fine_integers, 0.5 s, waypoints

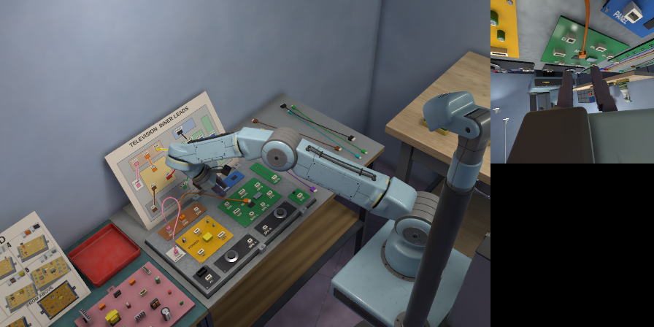R 621 207 100, -42 -37 -83, 66 -75 -1, 25. Base. Camera -267 877 1343, 53 -46 -71, -71 -70 -7
62066,20745,10014,26364,10053,-8157,2515,0,0,0

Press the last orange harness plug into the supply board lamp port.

58754,16727,6907,25065,8000,-11746,2227,-1,-1,0
